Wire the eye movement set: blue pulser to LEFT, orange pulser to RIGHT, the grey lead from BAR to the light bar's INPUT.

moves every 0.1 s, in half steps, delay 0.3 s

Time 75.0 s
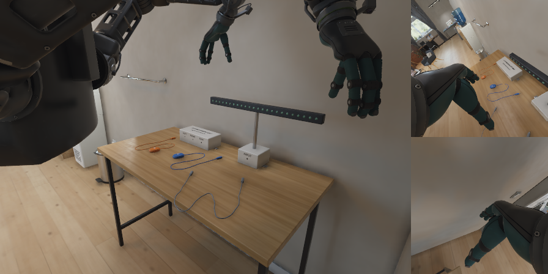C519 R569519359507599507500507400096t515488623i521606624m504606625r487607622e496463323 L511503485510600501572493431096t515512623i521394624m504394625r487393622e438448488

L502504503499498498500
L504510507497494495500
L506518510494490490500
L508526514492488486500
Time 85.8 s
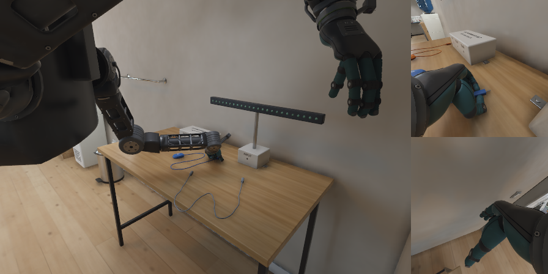C519 R569519359507599507500507400096t515488623i521606624m504606625r487607622e496463323 L517632530542587526552500415004t518469606i518442608m507457574r490460566e423582471

Li500504500
Lt499497499i500501499
Lt500492497i501505496m500500498r500500498
Lt500487495i502509494m500500497r500500497
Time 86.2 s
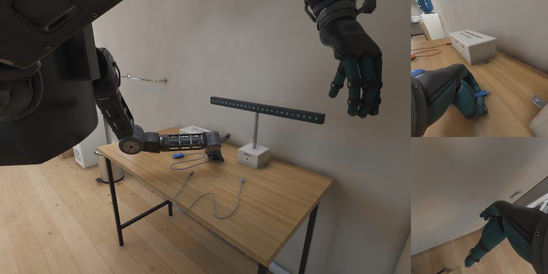C519 R569519359507599507500507400096t515488623i521606624m504606625r487607622e496463323 L517632530542587526552500415004t518471606i519446607m507457574r490460566e423582471

Li502511493m500500497
Lm500500497r500500497
Li502512493m500500497r500500497
Lm500500497
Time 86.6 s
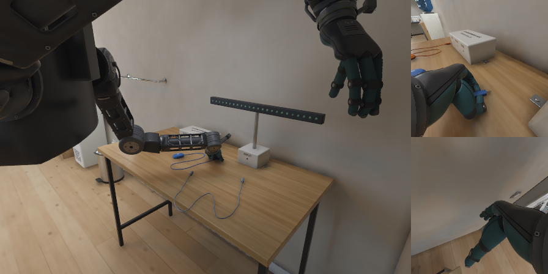C519 R569519359507599507500507400096t515488623i521606624m504606625r487607622e496463323 L517632529542587525552500415001t518467606i519445607m507457571r490459563e423582471

Lm500500497r500500497
hold
L497500499t500492495m500500497r500499497
L497492499
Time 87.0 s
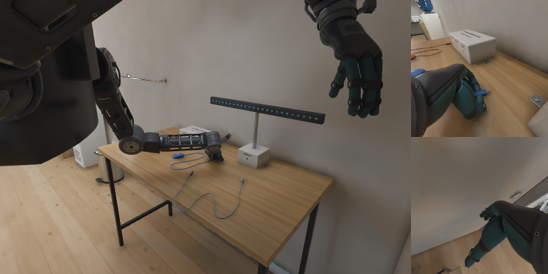C519 R569519359507599507500507400096t515488623i521606624m504606625r487607622e496463323 L518632529542587525552500415001t519466606i520445608m507457568r490459560e423582470

L490478492500498500500
L478462476500496500500t500496497i501510494m500499498r500499498
L456462478500494500500t500500499i501507496e458504500
L431472502500490500500t500499498m500499498r499499499
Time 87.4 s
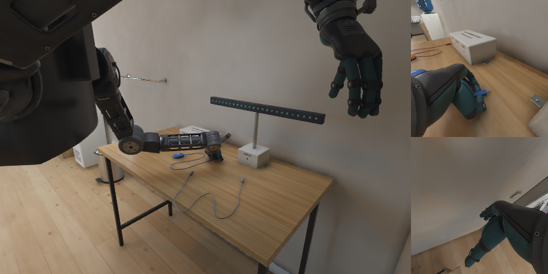C519 R569519359507599507500507400096t515488623i521606624m504606625r487607622e496463323 L517630529541587526553500415000t518466606i519444608m507457565r490459557e422582470

L417484534500490500500t500497498i502508495m500499499
L419492556500490500500t499498498i501507496r500499500
L424498564500490500500i500506496
L427500568500488500500t499499498e456486520
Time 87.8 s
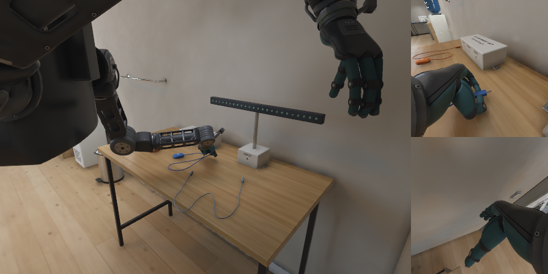C519 R569519359507599507500507400096t515488623i521606624m504606625r487607622e496463323 L501623530540587528558500419002t519467606i520445608m507455563r489457556e410582471

L427500568500488500500t500499499
L426498571501488502500
L425500569501490502500
L426500566500490500500e464484515
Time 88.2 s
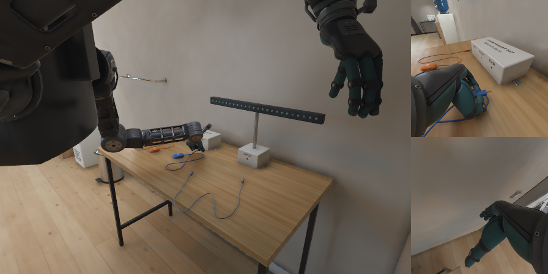C519 R569519359507599507500507400096t515488623i521606624m504606625r487607622e496463323 L487623543538587531564499423002t518467606i519445608m507455563r490457556e401580474

L424500567500488500500e465484516
L425498569500488500500e472484515
L428498570500490500500e476486515
L429500571501490502500e482484516
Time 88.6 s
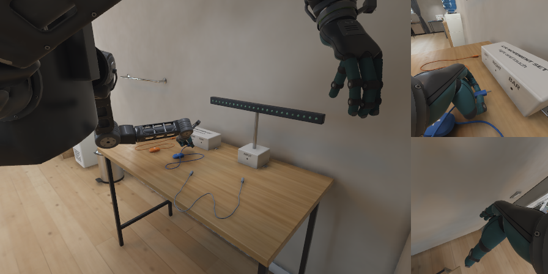C519 R569519359507599507500507400096t515488623i521606624m504606625r487607622e496463323 L469623560535587534571499429002t519467606i519445608m507455563r490457556e393577477

L443500567503490501500e493486519
L468498564502492499500e510488524
L492498552500494500500e522490524
L508500537t499498498
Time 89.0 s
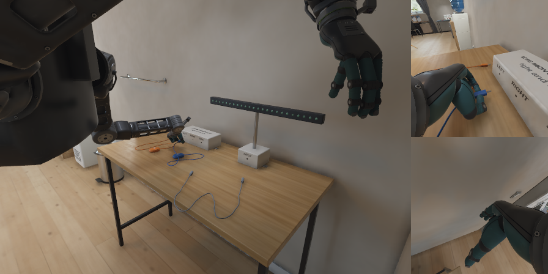C519 R569519359507599507500507400096t515488623i521606624m504606625r487607622e496463323 L456623573532587536575500434002t519467606i519445608m507455563r490457556e389573480

L511500519t499498499
L508500505
hold
L500500500
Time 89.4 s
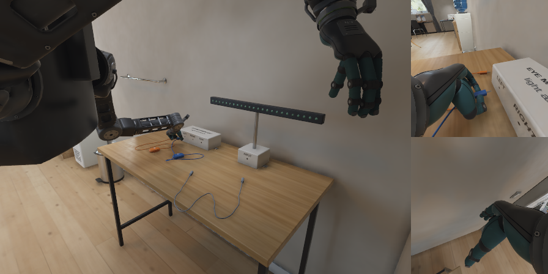C519 R569519359507599507500507400096t515488623i521606624m504606625r487607622e496463323 L456623581531587537577500436002t518467606i519445608m507455563r490457556e394572485

hold
L501502506
L504502514
L507500519
L509500518
